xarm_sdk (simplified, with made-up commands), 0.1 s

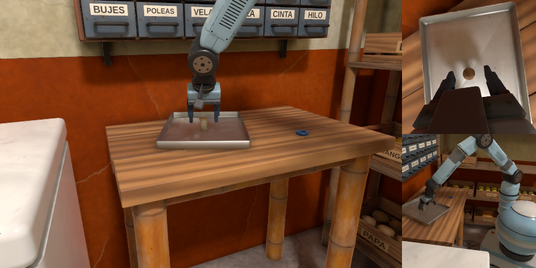R 695 569 48, 50 0 -87, 0 -100 0, 69. Camera -158 596 267, 95 -2 -31, -3 -100 -2
arm.set_servo_cartesian([695.0, 568.8, 48.1, -179.9, -29.9, -0.2])
arm.set_gripper_position(626)

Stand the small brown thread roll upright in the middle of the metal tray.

arm.set_servo_cartesian([680.5, 569.6, 84.7, -179.9, -29.9, -0.1])
arm.set_gripper_position(850)
